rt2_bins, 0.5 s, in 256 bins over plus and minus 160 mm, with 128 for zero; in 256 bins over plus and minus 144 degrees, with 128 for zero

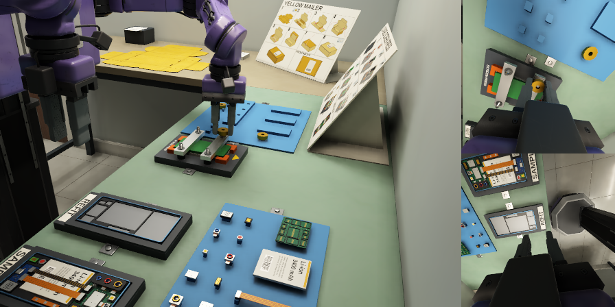R 380 -268 157, 0 0 -100, -100 0 0, 33. L 521 69 56, 0 0 -100, 97 23 0, 25. Base. Camera 785 -702 411, -27 85 -46, 95 32 4

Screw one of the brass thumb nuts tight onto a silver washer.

0 128 128 128 128 128 128 165 128 128 128 128 128 128 160 128 128 128
